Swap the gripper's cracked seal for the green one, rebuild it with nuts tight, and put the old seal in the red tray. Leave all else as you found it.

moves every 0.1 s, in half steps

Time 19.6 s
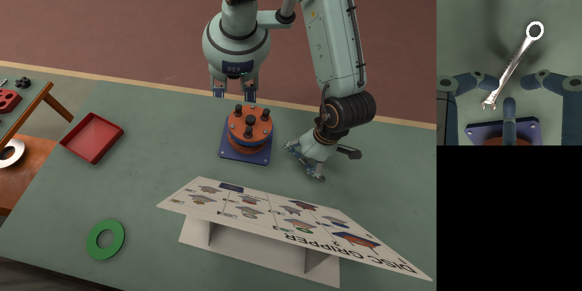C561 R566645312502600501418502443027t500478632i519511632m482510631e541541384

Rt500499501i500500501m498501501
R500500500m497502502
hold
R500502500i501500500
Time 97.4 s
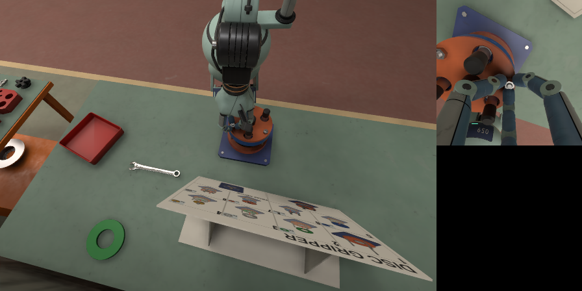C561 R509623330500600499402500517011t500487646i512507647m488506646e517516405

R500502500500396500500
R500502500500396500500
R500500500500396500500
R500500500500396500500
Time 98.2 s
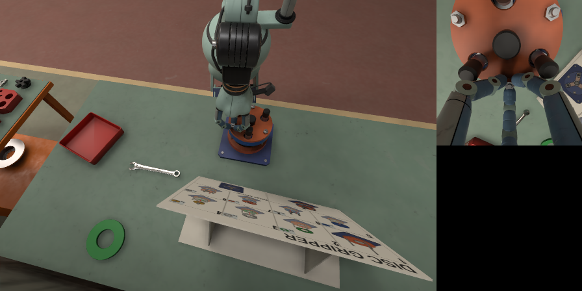C561 R509623330500600499482499402009t500488646i512506647m489507646e517516405

R500500500500396500500
R500500500500396500500
R500500500500396500500
R500500500500394500500i495498497m504495497
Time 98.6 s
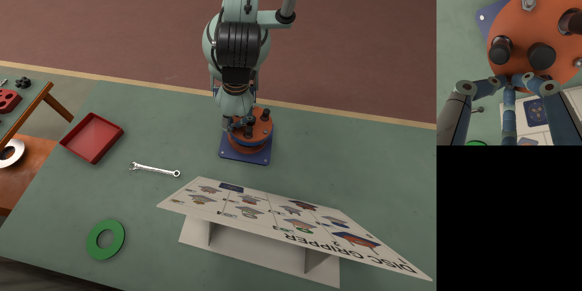C561 R509623330500600499557499418009t500488646i512506647m489507646e517516405

R500500500500396500500
R500500500500396500500
R501500498500396500500
R501500498499396502500
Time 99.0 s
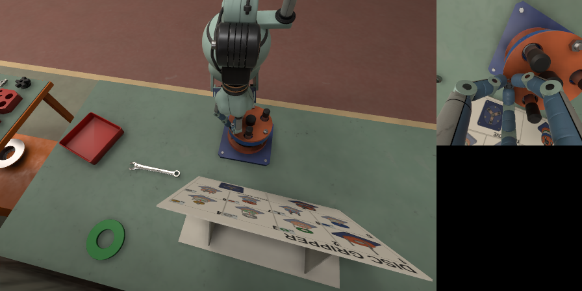C561 R509623330500600499598499482009t500488646i511506646m488506646e517516405

R500500500499396502500
R500500500500396500500
R500502500500396500500
R500502500500396500500i496499499
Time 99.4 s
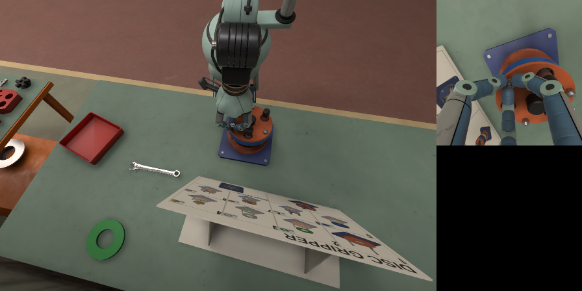C561 R509623329500600499583501556009t500488646i511506646m488505646e517516405

R502500501500396500500
R500500500500404500500i497499499m504498498
R500500500498438499500t500501499i499499499m501499499
Rt500499500i501500500m499500500
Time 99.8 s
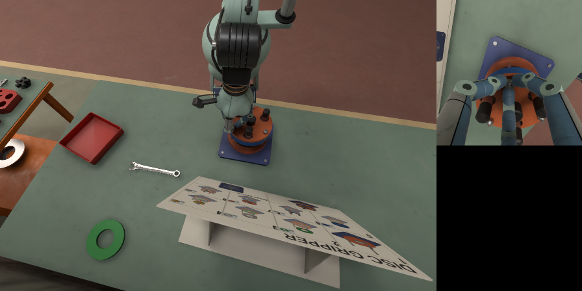C561 R509623329500600499534501594010t500488646i511506647m488506646e517516405

R500500500500496500500t500497500i503501500m497501500
Rt500497500
hold
Rt500498500i501501500
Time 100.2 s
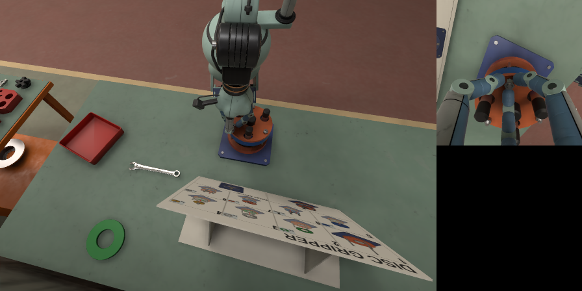C561 R509623329500600499530501595017t500484646i514507647m485507646e517516405

hold
hold
Ri501501500m500501500
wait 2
R500498500500546500500
R500496500500590500500m500501501
R500498500500608500500t500499500
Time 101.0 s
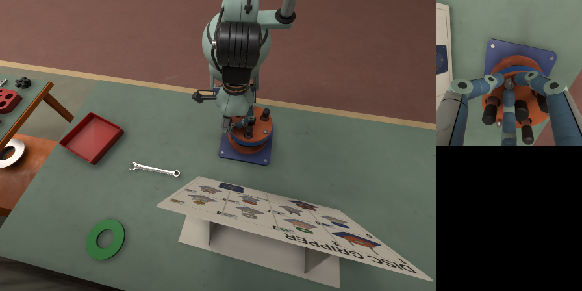C561 R509623329500600499551501586018t500483646i515508647m485508646e517516405

R500500500500608500500
R500500500500608500500
R501500498500608500500m497499500
R503502499501608498500m497500500
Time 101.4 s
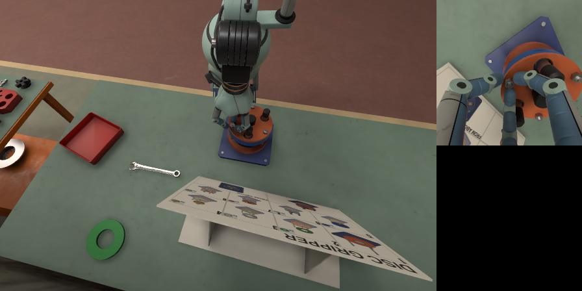C561 R509623329500600498599500512017t500482646i514506646m486509647e517516405

R502502501500608500500i501503501
R499500502502608501500i501503501
R500500500500608500500i500501500
R500500500500608500500
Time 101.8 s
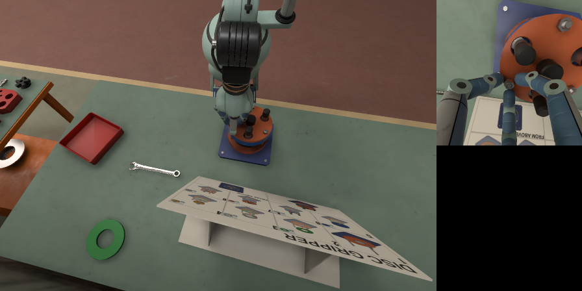C561 R509623329500600499577499436020t500482646i515509647m484509646e517516405

R500500500500608500500
R500500500500608500500
R500500500500608500500
R500500500500608500500
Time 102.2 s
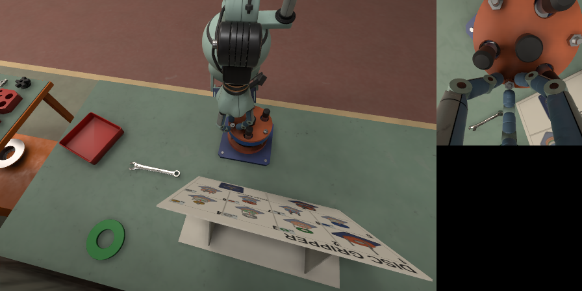C561 R509623330500600499517499401019t500482646i515509646m484509646e517516405

R501500498500608500500
R501502498500608500500i502504501
R500500500500610500500
R500500500500610500500i501500500
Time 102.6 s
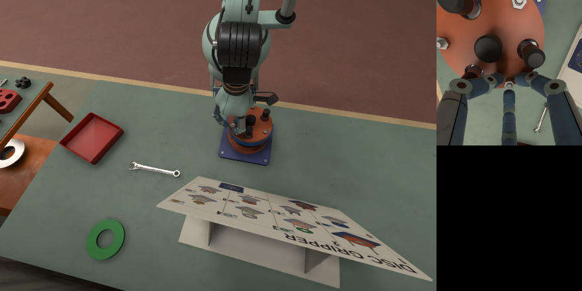C561 R509623330500600499440499420019t500482646i515509646m484509646e517516405

R500500500500608500500
R500500500500608500500
R500500500500600500500
R500502500500564500500
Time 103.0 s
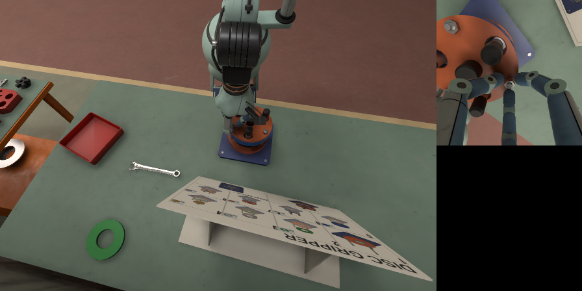C561 R509623330500600499400500497020t500482646i515509646m484509646e517516405

Rt500504500i496498500m504498500
R500502500
Rt500504500m504498500
Rt500504500i496498500m504497500
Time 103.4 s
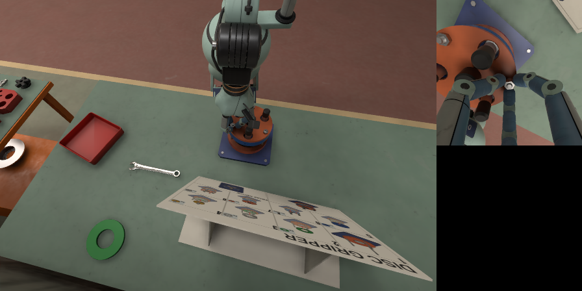C561 R509623330500600499400500507013t500486646i513507646m487507647e517516405

Rt500504500i496498500m504497500
Rt500500499i499499499m501499499
Rt500503498i495497497m505497497
Rt500504497i494496496m506496496
R500500500500494500500t500505498
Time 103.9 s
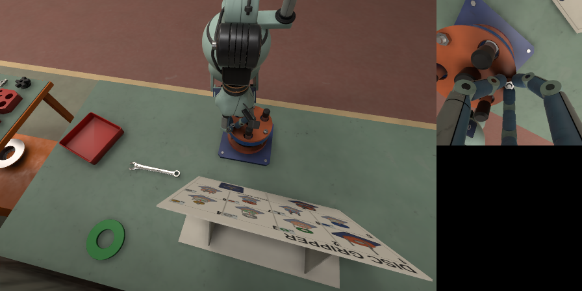C561 R509623330500600499400500506010t500487646i511506646m489506646e517516405

R500500500498456499500i494497497
R500500500498414499500m506497497
R500500500500396500500
R500500500500392500500i496495497m507499497
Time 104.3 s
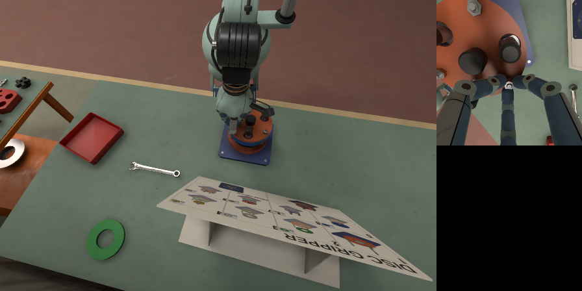C561 R509623330500600499415499447010t500487646i509509646m488504646e517516405

R500500500500392500500
R500500500500390500500i498491497m508502497
R503500499500392500500
R502500501500390500500
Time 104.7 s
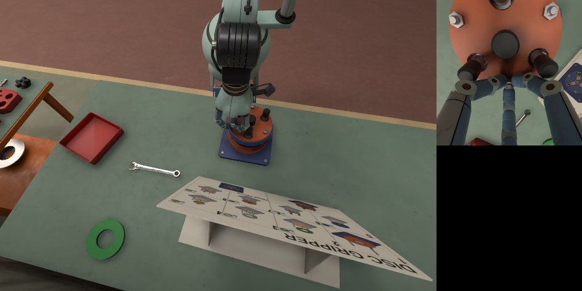C561 R509623329500600499480499402010t500487646i511506646m489506646e517516405

R500500500500392500500
R500500500500390500500i497494498
R501500498500392500500t500504498m508501497
R503500499500394500500i494497497m509501497
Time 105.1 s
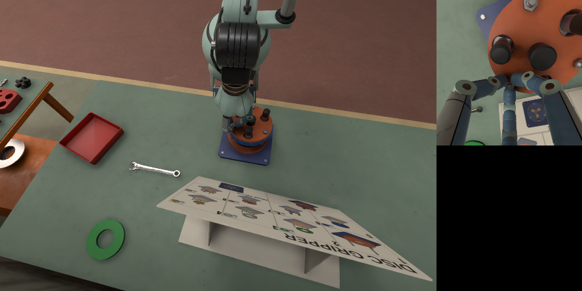C561 R509623329500600499558499419010t500487646i512504646m490507646e517516405

R500500500499392502500i494498497m507498497
R500500500499392502500
R500500500500390500500
R500500500500390500500
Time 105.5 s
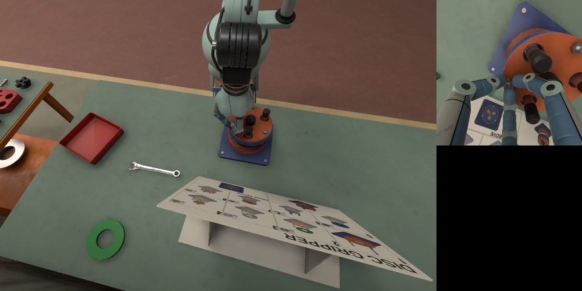C561 R509623329500600499597500477011t500486646i511508646m489507646e517516405

R500500500500392500500t500505498i496493497
R500500500500392500500
R499502502500392500500
R500500500500392500500
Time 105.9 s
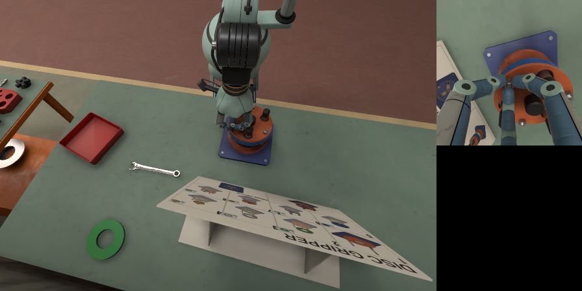C561 R509623329500600499584500554010t500487646i510508646m488505646e517516405

R500500500500390500500
R500500500498398499500
R500500500498436499500t500505498m505498498
R500500500500478500500
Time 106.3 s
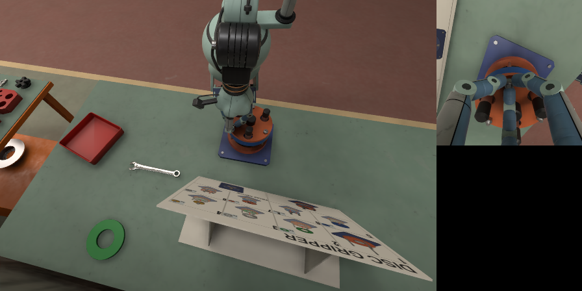C561 R509623330500600499531501595009t500487646i511506646m489506646e517516405

hold
hold
R500496500
R500490500
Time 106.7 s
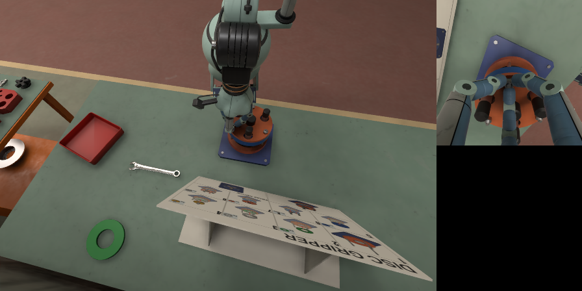C561 R509623330500600499531501595010t500487646i512506646m489507646e517516405

R500486500
R500484500
R500488500t500504498i496498498m504497498
R500490500i496501499m502497498
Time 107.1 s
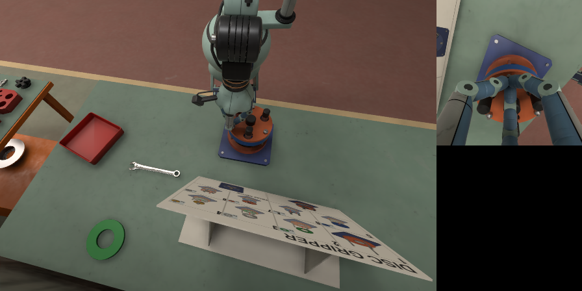C561 R509620330500600499531501595001t500491645i508502644m494505644e517515406

R500494500m502497499
Rt500501502i499502502m500499502
R500500500i499501502
Rt500502502i498500502m501499502
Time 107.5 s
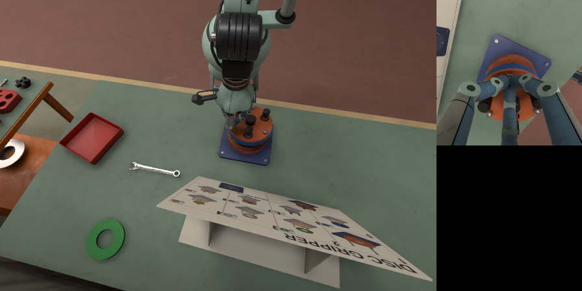C561 R509619330500600499531501595002t500491647i508504646m493505646e517515406

R500498500t500493500i506504500m493503500
R500486500t500491500i507505500m492504500
R500474500
R500470500t500496500
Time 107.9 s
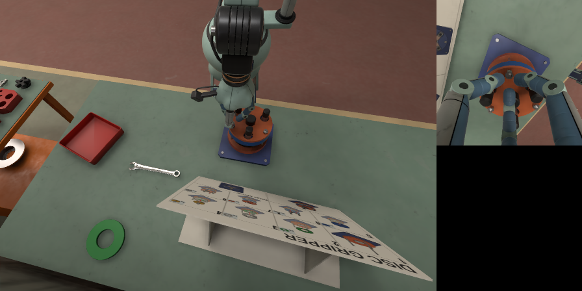C561 R509616330500600499531501595017t500483647i514508647m486508647e517514407

R500474500m498501500
R500486500
R500496500
hold
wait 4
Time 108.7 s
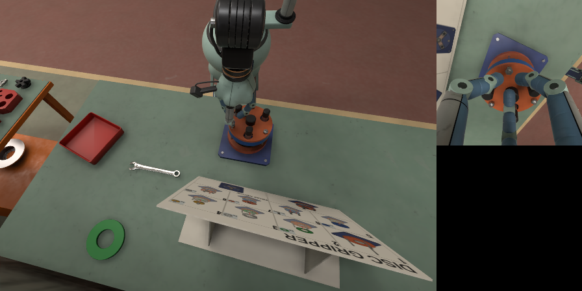C561 R509613330500600499531501595019t500482647i515509647m485509647e517514409

R500502500500540500500
R500504500500582500500
R500504500500598500500
R500504500500600500500
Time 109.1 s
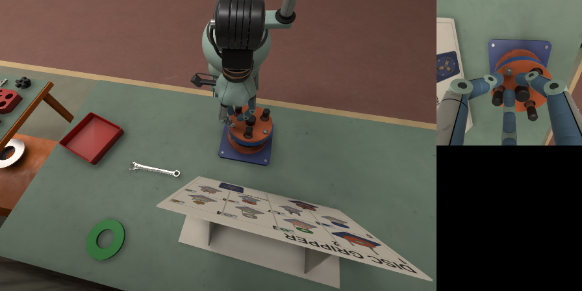C561 R509614330500600499572501570019t500482647i515509647m485509647e517514409

R500506500500600500500
R500506500500600500500
R500504500502602501500
R500504500502600501500
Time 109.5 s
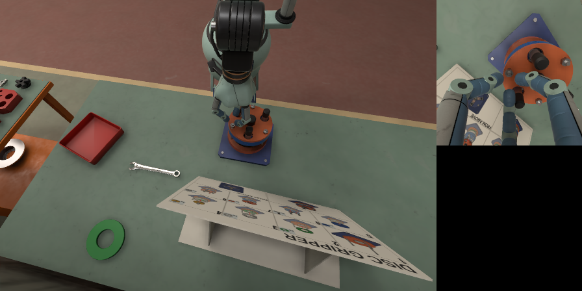C561 R509615330500600499600500502019t500482647i515509647m485509647e517514408

R500506500500600500500
R500506500500600500500
R500504500500600500500
R500504500500600500500
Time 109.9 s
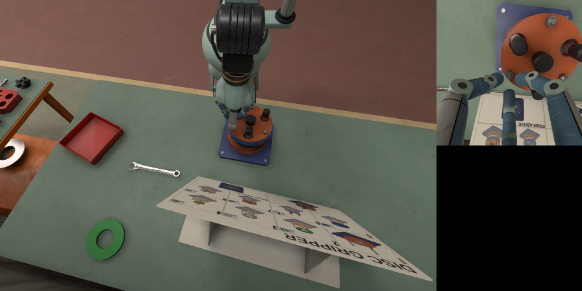C561 R509616330500600499574500433019t500482647i515509647m485509647e517514408

R500504500500600500500
R500504500500598500500
R500506500500600500500
R500506500500600500500
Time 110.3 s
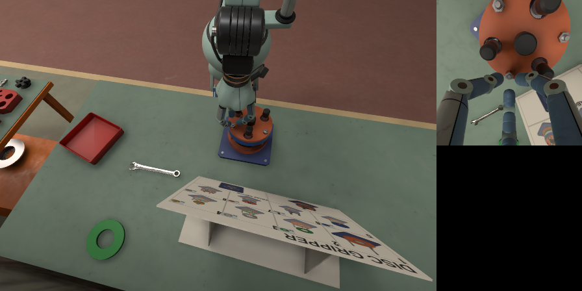C561 R509617330500600499508499400019t500482647i515509647m485509647e517515407

R500504500500600500500
R500506500500598500500
R500510500500588500500
R500516500500572500500
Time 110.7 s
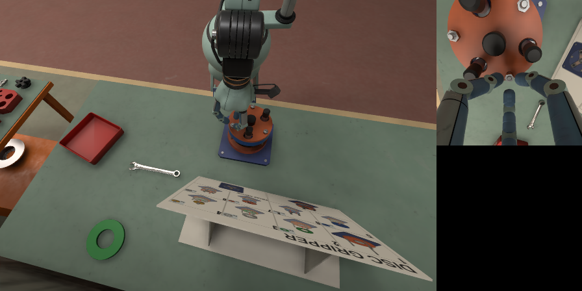C561 R509618330500600499446499416019t500482647i515509647m485509647e517515406

R500524500498540499500
R500528500498514499500t500505500i496497500m504498500
R500518500
Rt500505500i495497500m504497500
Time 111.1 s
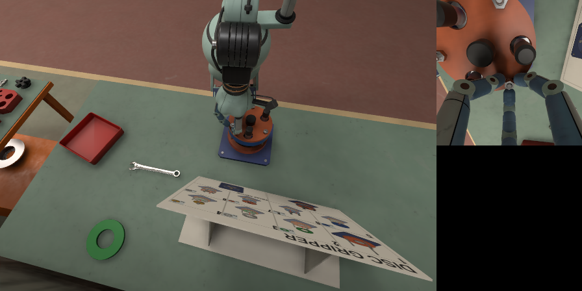C561 R509623329500600499426499433013t500486647i513507647m487508647e517516405

Rt500501500i495497500m501500500
Rt500503498i496498498m504498498
Rt500506497i493496496m507496496
R499502502502492501500
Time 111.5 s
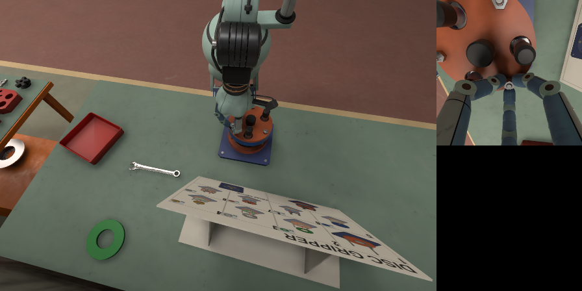C561 R509623329500600499427499432011t500487647i511506647m488507647e517516405

R500502500500454500500t500504498i496498497m504497497
R500502500500414500500m504497498
R500500500500396500500i497497498
R500500500500392500500i496495498m506499498
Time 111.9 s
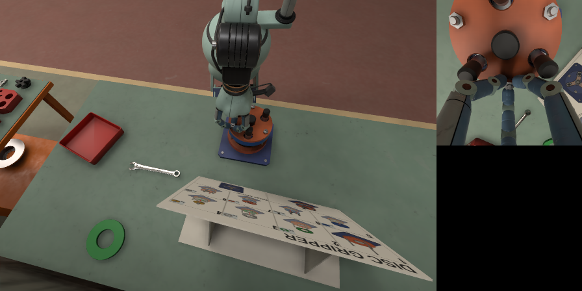C561 R509623330500600499481499402010t500487646i510508646m488505646e517516405

R500500500500392500500t500504498i496495497
R500500500500392500500i497494497m507500497
R500500500500392500500i497492497m508501497
R500500500500390500500i497490497m508502497
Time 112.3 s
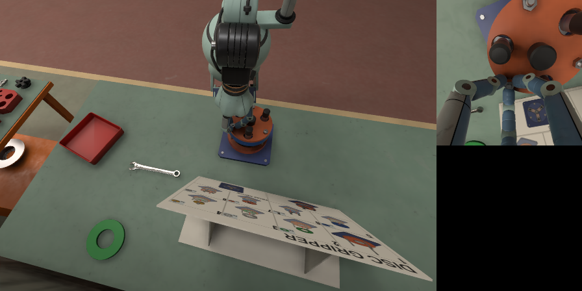C561 R509623330501600499558499418009t500487646i511506646m489506646e517516405

R500500500499390502500i496493497
R500500500499392502500
R500500500500392500500
R500500500500392500500
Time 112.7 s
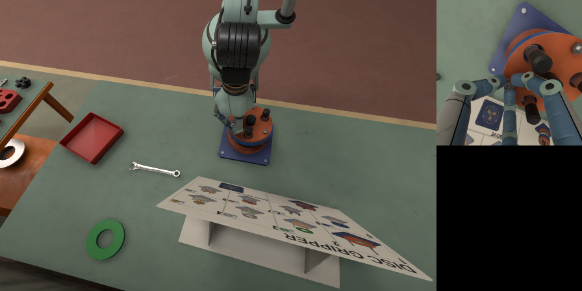C561 R509623330500600499599500486010t500487646i512504646m489508646e517516405

R500500500500390500500i495498497m507497497
R500500500500390500500
R500500500500392500500m505496498
R500500500500392500500
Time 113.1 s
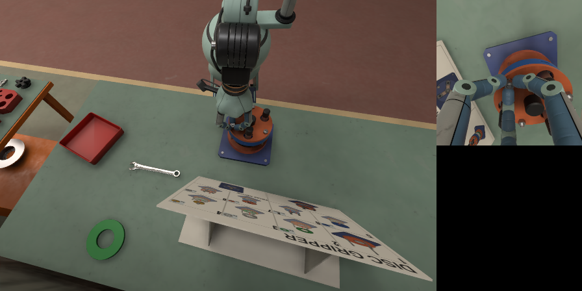C561 R509623330500600499578500563011t500487646i511508646m487505647e517516405

R502500501500392500500i496493497m508500497
R502500501498400499500
R500500500498438499500
R500500500500476500500
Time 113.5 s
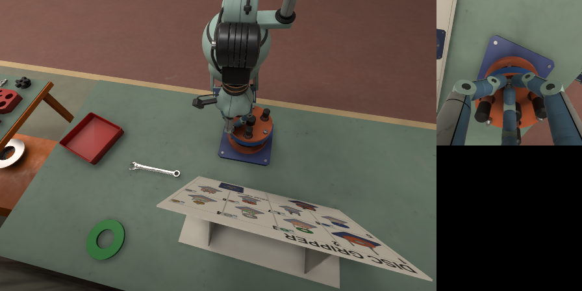C561 R509623330500600499531501595009t500487646i511506646m489507646e517516405

hold
hold
R500496500
R500490500
R500486500i496496498m505498497
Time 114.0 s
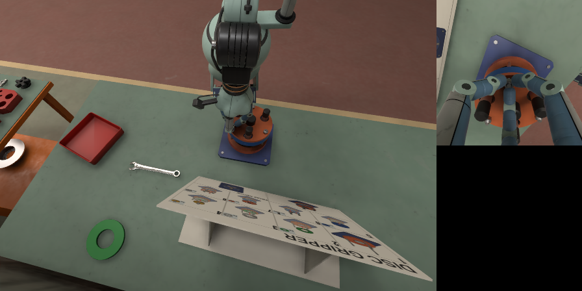C561 R509623330500600499530501595010t500487646i511506646m490507646e517516405

R500484500
R500486500i496498498m503497498
R500490500i497500499
R500494500t500501500
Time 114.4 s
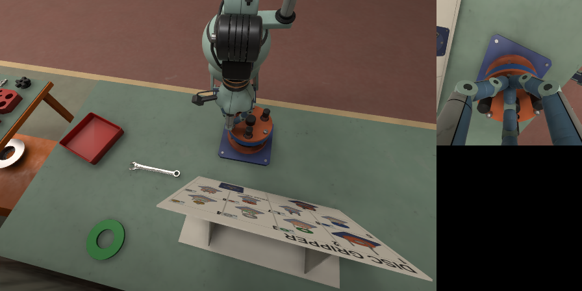C561 R509620330500600499530501595001t500491644i508503644m493505644e517515406

Rt500501502i499501502m499500503
hold
Rt500502501i498500502m500499502
R500498500t500493501i506504501m493503501
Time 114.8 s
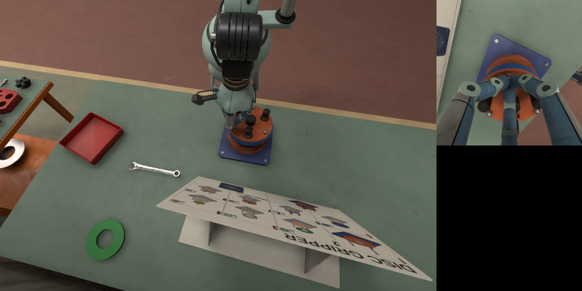C561 R509619330500600499530501595002t500492646i508504647m492505647e517515406

R500486500t500491500i507505500m493504500
R500474500
R500472500
R500476500i502501500m498501500
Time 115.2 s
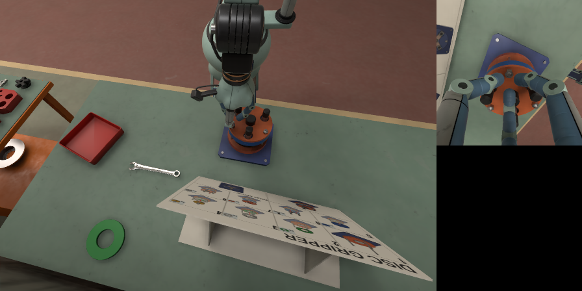C561 R509615330500600499530501595018t500483646i514509646m486508647e517514408

R500484500
hold
hold
hold
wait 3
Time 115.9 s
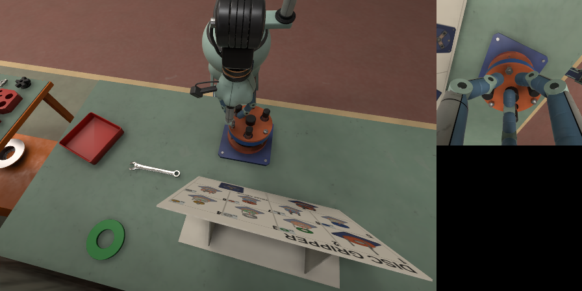C561 R509613330500600499530501595019t500483646i515509647m485509647e517514409

R500502500500542500500
R500504500500584500500
R500506500500600500500
R500506500500600500500
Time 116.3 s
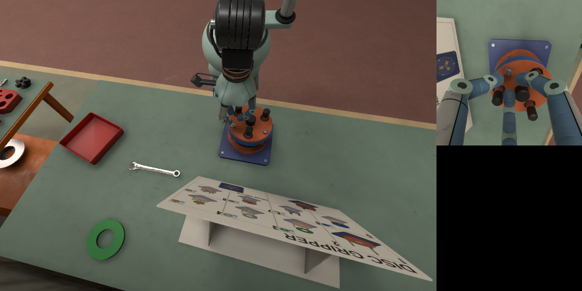C561 R509614330500600499571501570019t500483646i515509647m485509647e517514408

R500506500500600500500
R500504500500598500500
R500504500500600500500
R500504500502600501500
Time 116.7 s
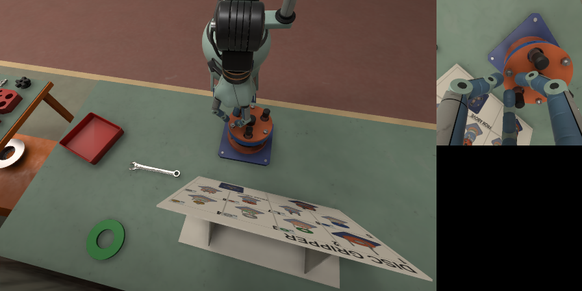C561 R509615330500600498600500502019t500483646i515509647m485509647e517514408

R500504500502600501500
R500504500500600500500
R500506500500600500500
R500506500500600500500
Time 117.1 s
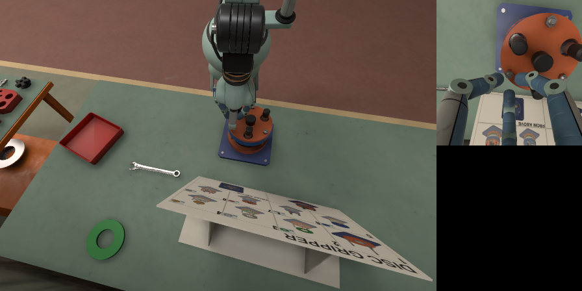C561 R509616330500600499580499440019t500483646i515509647m485509647e517514408

R500504500500600500500
R500504500500600500500
R500506500500600500500
R500506500500600500500
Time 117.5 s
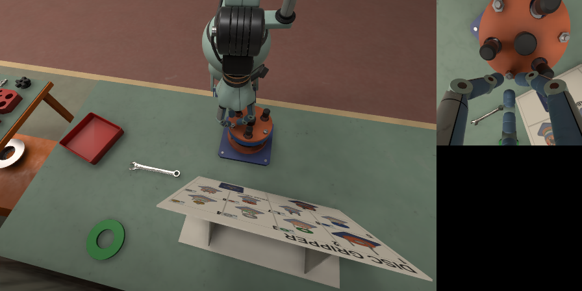C561 R509617330500600499508499400019t500483646i515509647m485509647e517515407

R500504500500600500500
R500506500500598500500
R500510500500588500500
R500516500500572500500
